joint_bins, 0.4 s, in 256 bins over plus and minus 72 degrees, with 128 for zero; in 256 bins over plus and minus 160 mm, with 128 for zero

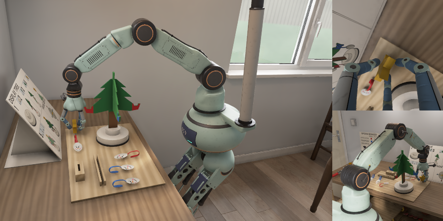R joints 13 47 74 2 51 168, 572 -141 826, -1 -1 -100, -100 3 1, 40, tips 0 -28 146, 24 14 146, -24 14 147. Torso joints 249. Base. Camera 666 949 1372, -42 -82 -39, -90 42 9

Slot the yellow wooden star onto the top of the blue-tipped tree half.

128 128 128 128 128 128 57 128 132 128 124 126 128 131 126 128 128 128 128 128
